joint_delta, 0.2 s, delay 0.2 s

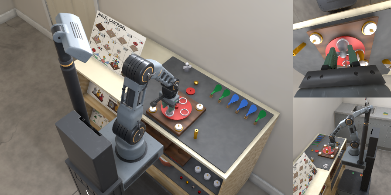R joints -5 9 137 0 35 5, 362 25 119, -1 0 -100, 0 100 0, 31. Torso joints 496. Base. Camera -457 -639 1421, 46 46 -76, 69 -72 -2

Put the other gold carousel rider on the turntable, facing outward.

R478405440497640524500 B500500500
